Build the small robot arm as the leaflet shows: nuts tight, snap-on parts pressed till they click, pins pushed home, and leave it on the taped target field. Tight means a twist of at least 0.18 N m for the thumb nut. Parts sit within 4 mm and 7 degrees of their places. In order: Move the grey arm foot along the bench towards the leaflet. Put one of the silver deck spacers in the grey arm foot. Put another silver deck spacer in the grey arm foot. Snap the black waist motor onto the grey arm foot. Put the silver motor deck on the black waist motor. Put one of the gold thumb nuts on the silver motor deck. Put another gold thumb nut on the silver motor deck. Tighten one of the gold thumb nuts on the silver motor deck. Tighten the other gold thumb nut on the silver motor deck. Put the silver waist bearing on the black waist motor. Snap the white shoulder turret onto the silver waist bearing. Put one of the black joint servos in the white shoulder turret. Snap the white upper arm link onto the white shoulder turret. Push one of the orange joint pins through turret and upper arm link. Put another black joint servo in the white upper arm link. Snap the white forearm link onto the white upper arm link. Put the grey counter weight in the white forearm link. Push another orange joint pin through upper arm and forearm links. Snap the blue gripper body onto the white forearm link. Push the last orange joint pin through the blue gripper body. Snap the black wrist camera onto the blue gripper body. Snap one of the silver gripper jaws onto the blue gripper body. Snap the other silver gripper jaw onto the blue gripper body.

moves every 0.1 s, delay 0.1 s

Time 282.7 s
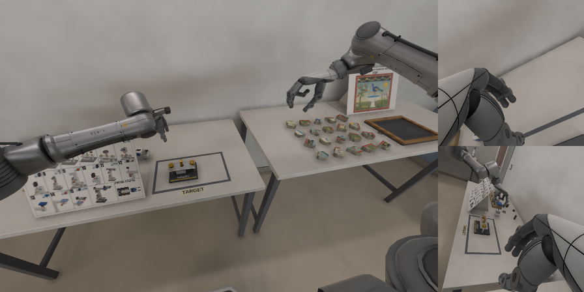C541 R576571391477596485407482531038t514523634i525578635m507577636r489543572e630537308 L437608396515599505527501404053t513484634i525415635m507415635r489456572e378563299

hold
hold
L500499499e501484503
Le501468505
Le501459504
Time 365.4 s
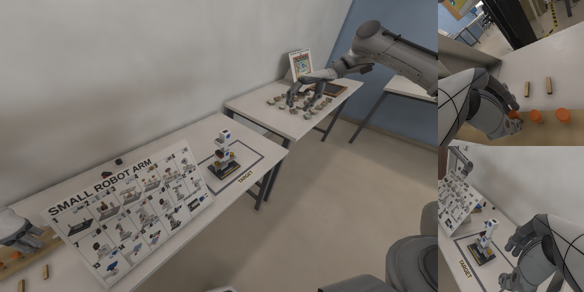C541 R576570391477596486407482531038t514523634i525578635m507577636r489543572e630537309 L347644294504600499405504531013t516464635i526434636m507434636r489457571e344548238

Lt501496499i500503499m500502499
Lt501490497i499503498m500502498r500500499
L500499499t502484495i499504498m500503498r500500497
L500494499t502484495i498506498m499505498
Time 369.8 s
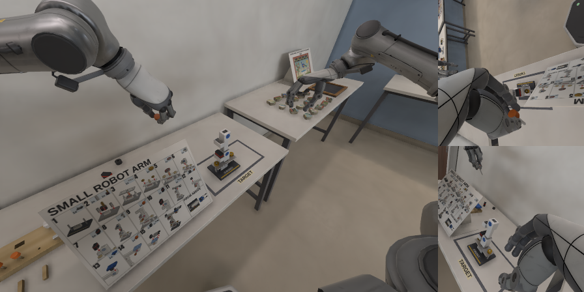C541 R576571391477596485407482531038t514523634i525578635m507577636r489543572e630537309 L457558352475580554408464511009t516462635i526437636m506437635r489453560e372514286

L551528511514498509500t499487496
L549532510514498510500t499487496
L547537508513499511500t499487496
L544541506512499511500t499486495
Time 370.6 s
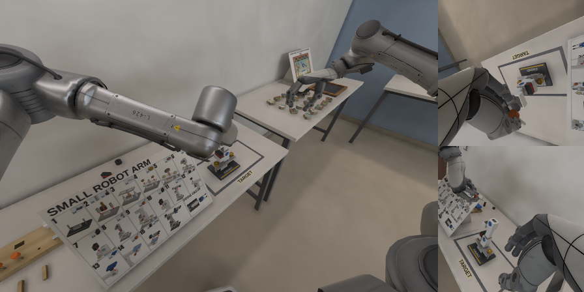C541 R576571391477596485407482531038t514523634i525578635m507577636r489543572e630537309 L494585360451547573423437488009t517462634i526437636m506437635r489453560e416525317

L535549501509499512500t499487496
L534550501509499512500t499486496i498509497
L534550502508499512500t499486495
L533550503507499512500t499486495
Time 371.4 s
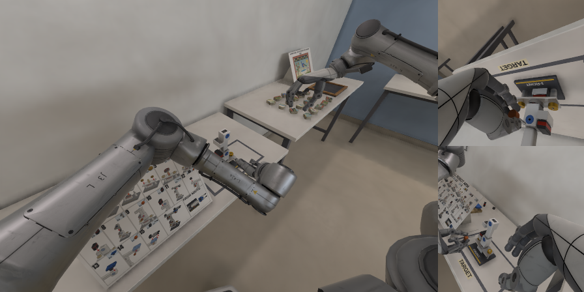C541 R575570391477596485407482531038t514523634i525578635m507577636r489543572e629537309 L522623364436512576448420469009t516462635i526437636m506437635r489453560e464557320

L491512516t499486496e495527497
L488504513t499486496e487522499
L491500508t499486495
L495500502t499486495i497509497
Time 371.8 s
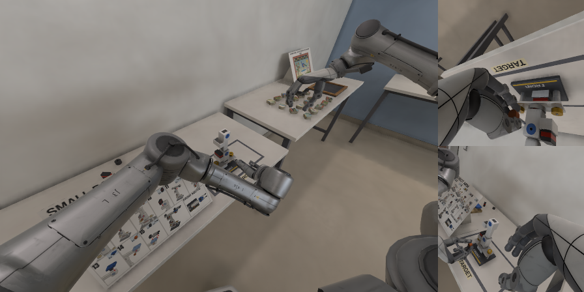C541 R575570391477596485407482531038t514523634i525578635m507577636r489543572e629537309 L521629370435507576453419466009t516462635i526437636m506437635r489453560e463570318

Lt499486495
Lt499486496
Lt499486496
Lt499486496
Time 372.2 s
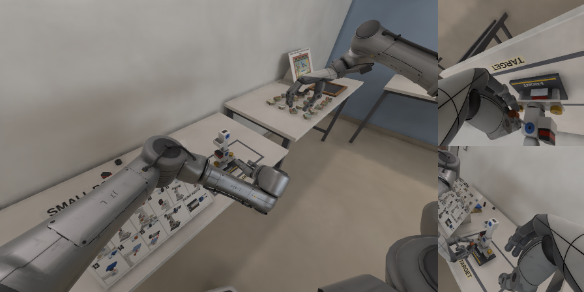C541 R575571391477596485407482531038t514523634i525578635m507577636r489543572e629537309 L520629371435507576453419467009t516462635i525437636m506437635r489453560e462571318

L498499499t499486495m501504498
L497499498t499486495
Lt498486495
Lt498486496m500504499
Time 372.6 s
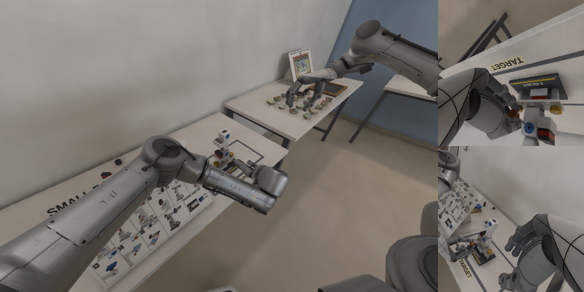C541 R575571391477596485407482531038t514523634i525578635m507577636r489543572e629537309 L520629371435507576452419467009t516462635i525437636m507437635r489453560e462571318

Lt498486496
Lt498486496
Lt498486495e504495500
Lt498486495e511480502
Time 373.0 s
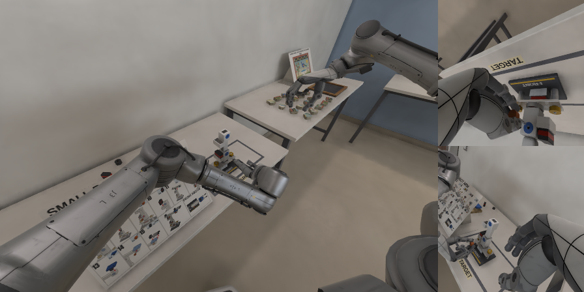C541 R575571391477596485407482531038t514523634i525578635m507577636r489543572e629537309 L519629371435507576453419467009t516462635i525437636m507437636r489453560e462571318

Lt498486495e516469502
L500498499500500500500t498486496e518465500
Lt498486496e520467498
Lt498486496e516479498
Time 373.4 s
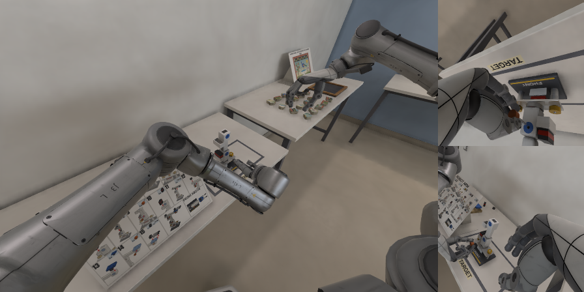C541 R575571391477596485407482531038t514523634i525578635m507577636r489543572e629537309 L519629371435506576453418466009t516462634i525437636m507437636r489453560e466561318

Lt498486495
Lt498486495
Lt498486495
Lt498486496
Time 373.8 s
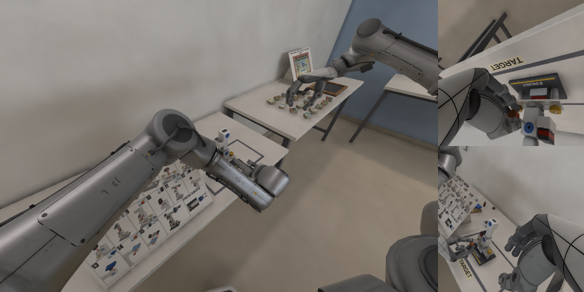C541 R575570391477596485407482531038t514523634i525578635m507577636r489543572e629537309 L519628371435506576453418467009t516462635i525437636m507437636r489453560e470554318

L499499499t498486496
L498499501500501500500t498486496
L495499503501503501500t498486495e494505502
L493498505t498486495e490506502
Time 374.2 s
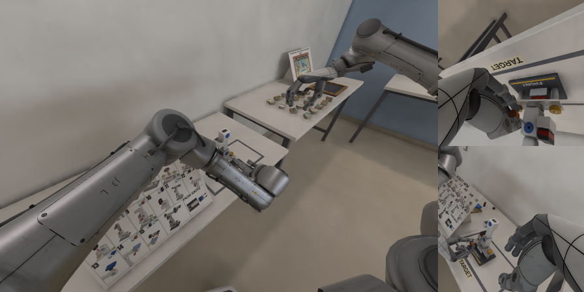C541 R575570391477596485407482531038t514523634i525578635m507577636r489543572e629537309 L519628371436506576453418467009t516462635i525437636m507437636r489453560e469554318

L493498505t498486495e490509502
L494499505t498486496e491509501
L495500504t498486496e492512501
L495498505t498486496e492510501
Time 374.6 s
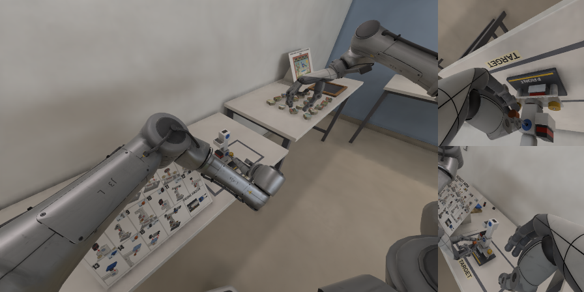C541 R575571391477596485407482531038t514523634i525578635m507577636r489543572e629537309 L517629374437505578453418467009t516462635i525437636m507437636r489453560e465557319

L495499503t498486495e494511501
L496500502t498486495e496508500
Lt498486495
L499498499t498486496m499505498
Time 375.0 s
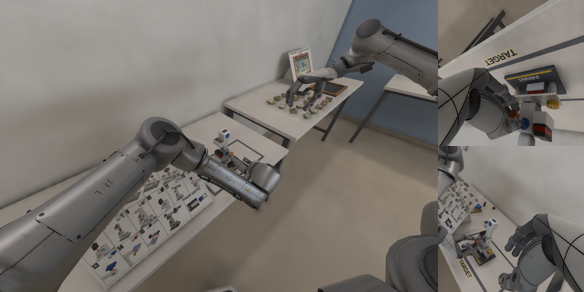C541 R575570391477596485407482531038t514523634i525578635m507577636r489543572e629537309 L516629376437505578453418467009t516462635i525437636m507437636r489453560e462560320

Lt498486496
Lt498486496i499509497
Lt498486495
L498499500t497486495
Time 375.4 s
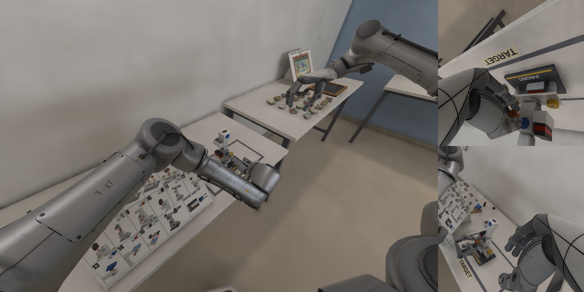C541 R575571391477596485407482531038t514523634i525578635m507577636r489543572e629537309 L515629376437505578453418467009t516462635i526437636m506437636r489453560e462560320

L495499504t497486495e495506500
L491499508t497487496e491509501
L490499509t497487496e490510501
L491499508t498491497i498506498m500503498e490509500
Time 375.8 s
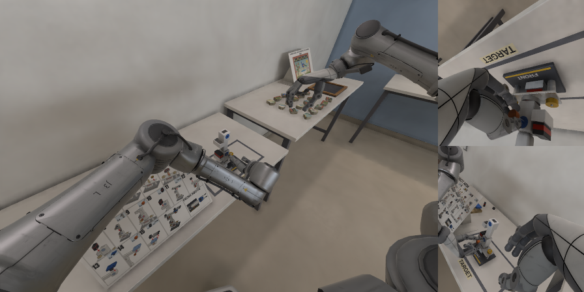C541 R575571391477596485407482531038t514523634i525578635m507577636r489543572e629537309 L514629378437505578453418467009t516462634i526437636m506437636r489453560e460562320

Lt500498500i500501500m500501500
Lt500501500i500499500m500499500
hold
Li500499500m500499500
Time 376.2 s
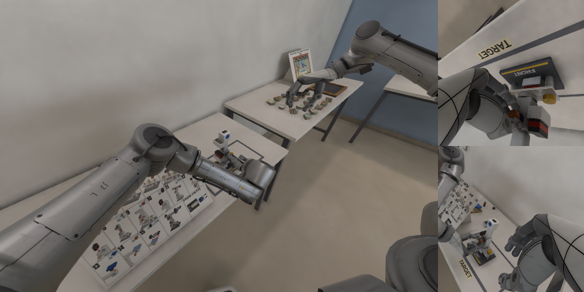C541 R575571390477596485407482531038t514523634i525578635m507577636r489543572e629537308 L512629380437505578453418467011t516464635i527436636m506436636r489453560e457564320

Lt500501500i500499500m500499500
Lt499503500i500496500m500496500
Lt499507499i500492499m500492499r500502504
Li499493499r500501506
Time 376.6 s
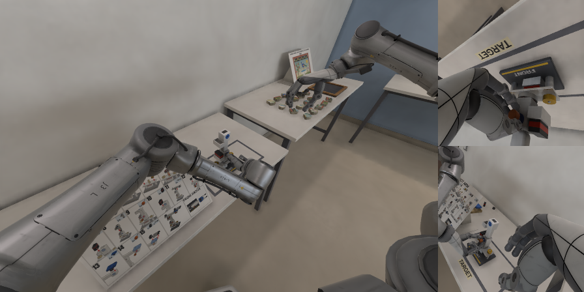C541 R575571391477596485407482531038t514523634i525578635m507577636r489543572e629537309 L512629380437505578453418467015t516465635i527434636m506434636r489453560e457564320

Li499496500m500496500r500501506
Lt500501500i499500500r500501506
Lr500502505
hold
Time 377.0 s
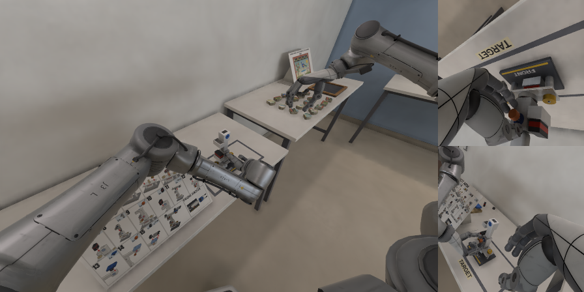C541 R575571391477596485407482531038t514523634i525578635m507577636r489543572e629537309 L512629380437505578453418467027t515471634i526427636m506428635r489455567e457564320

Le499505499
Lr500500501e498509499
Le498510499
L500499498e498511498
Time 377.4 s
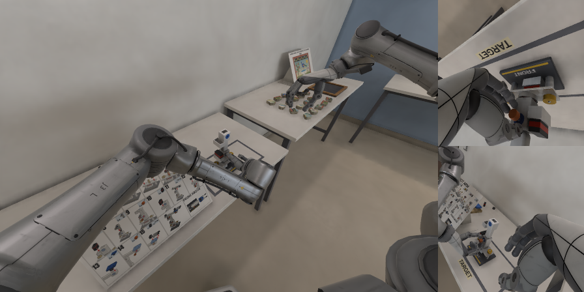C541 R575571391477596485407482531038t514523634i525578635m507577636r489543572e629537309 L512629380437505578453418467026t515470634i525428635m506428635r489457571e456565320

L503498495e500512497
L505499492t500498500i500502500m500502500e503511497
L507499490t501496500i500504500m500505500e503512496
L507499491i500504500e504513496
